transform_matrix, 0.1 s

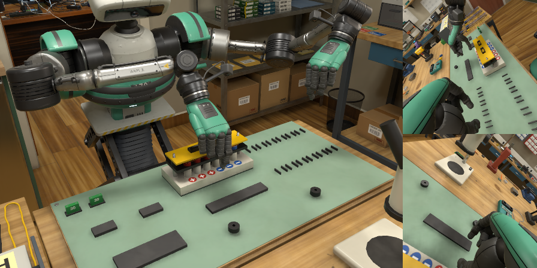R 558 8 988, -1 -1 -100, 100 2 -1, 24, tips 15 19 124, 15 74 125, 6 43 74, -10 40 66, -22 39 60. L 529 334 1063, 0 1 -100, -20 98 1, 11, tips 15 -29 124, 16 -65 126, 6 -43 74, -10 -40 66, -22 -39 60. Base. Camera 1207 -392 1475, -76 43 -49, 50 87 -3
right matrix: -0.023 1.000 -0.006 0.558 1.000 0.023 -0.005 0.008 -0.005 -0.006 -1.000 0.988; gripper: 0.024; thumb: 0.015 0.019 0.124; index: 0.015 0.074 0.125; middle: 0.006 0.043 0.074; ring: -0.010 0.040 0.066; little: -0.022 0.039 0.060
left matrix: -0.980 -0.200 0.001 0.529 -0.200 0.980 0.007 0.334 -0.003 0.007 -1.000 1.063; gripper: 0.011; thumb: 0.015 -0.029 0.124; index: 0.016 -0.065 0.126; middle: 0.006 -0.043 0.074; ring: -0.010 -0.040 0.066; little: -0.022 -0.039 0.060
base: 0.000 0.000 0.000

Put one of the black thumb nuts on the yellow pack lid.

right matrix: -0.022 1.000 -0.002 0.580 1.000 0.022 -0.005 0.002 -0.005 -0.002 -1.000 0.982; gripper: 0.021; thumb: 0.015 0.020 0.124; index: 0.015 0.072 0.125; middle: 0.005 0.043 0.074; ring: -0.010 0.040 0.067; little: -0.021 0.039 0.060
left index: 0.015 -0.065 0.126; little: -0.021 -0.039 0.059
